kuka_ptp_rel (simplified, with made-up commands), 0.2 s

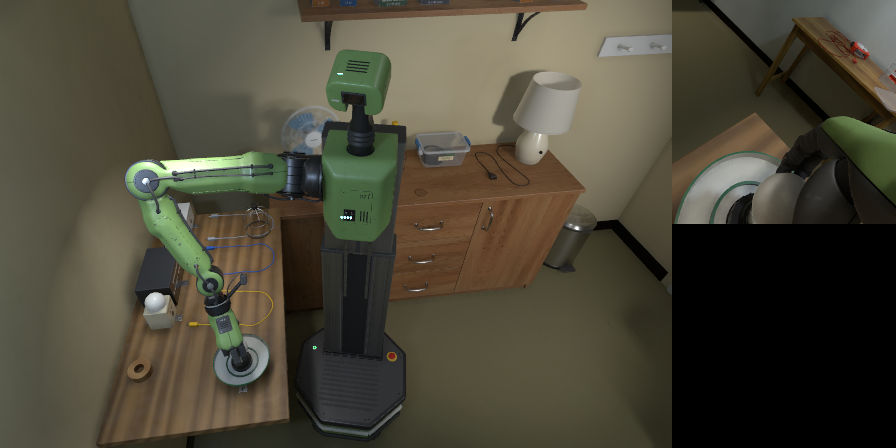R joints -56 114 125 -19 88, 354 -298 119, -10 -5 -99, 86 50 -11, 54, tips 13 12 124, 24 81 125, 6 82 125, -10 40 62. Torso joints 826. Base. Camera 886 45 1120, -72 -9 -68, -13 99 0

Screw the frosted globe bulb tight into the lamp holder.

PTP_REL {A1 -1.00, A2 5.01, A3 -7.48, A4 21.16, A5 -20.19}
GRIP(54.3)
SET_torso({t1 -1.4})
